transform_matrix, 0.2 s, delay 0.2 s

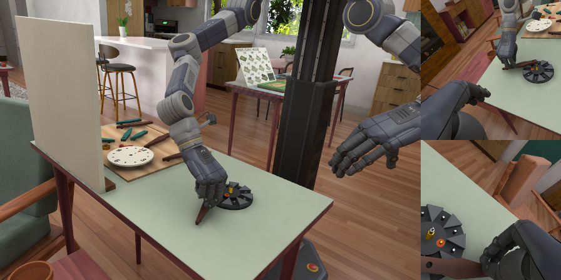R 540 93 815, 1 -1 -100, -2 100 -1, 0, tips 15 43 124, 23 50 125, 6 49 124, -10 40 63, -21 39 57. L 419 370 984, -16 -20 -97, -77 64 0, 96, tips 15 12 123, 21 -106 124, 4 -106 125, -13 -107 122, -28 -104 102. Base. Camera 1006 496 1217, -70 -62 -37, -68 73 6
right matrix: -1.000 -0.021 0.006 0.540 -0.021 1.000 -0.010 0.093 -0.006 -0.010 -1.000 0.815; gripper: 0.000; thumb: 0.015 0.043 0.124; index: 0.023 0.050 0.125; middle: 0.006 0.049 0.124; ring: -0.010 0.040 0.063; little: -0.021 0.039 0.057
left matrix: -0.619 -0.768 -0.165 0.419 -0.742 0.640 -0.201 0.370 0.260 -0.002 -0.966 0.984; gripper: 0.096; thumb: 0.015 0.012 0.123; index: 0.021 -0.106 0.124; middle: 0.004 -0.106 0.125; ring: -0.013 -0.107 0.122; little: -0.028 -0.104 0.102
base: 0.000 0.000 0.000

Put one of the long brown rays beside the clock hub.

right matrix: -0.995 -0.092 -0.025 0.534 -0.092 0.996 0.010 0.088 0.024 0.012 -1.000 0.823; gripper: 0.037; thumb: 0.015 0.019 0.124; index: 0.025 0.073 0.126; middle: 0.006 0.073 0.125; ring: -0.010 0.040 0.064; little: -0.021 0.039 0.059
left matrix: -0.619 -0.768 -0.165 0.419 -0.742 0.640 -0.200 0.371 0.259 -0.002 -0.966 0.984
